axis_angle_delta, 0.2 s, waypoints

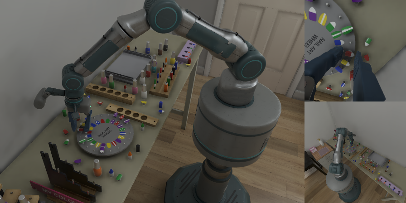R 456 527 857, 7 5 -100, 79 61 8, 34. Base. Camera -248 969 1672, 46 -61 -64, -78 -63 5

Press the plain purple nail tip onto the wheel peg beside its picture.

position: -1.1 1.2 1.0; rotation: -0.91 0.42 -0.02 0.1; gripper: 3.5
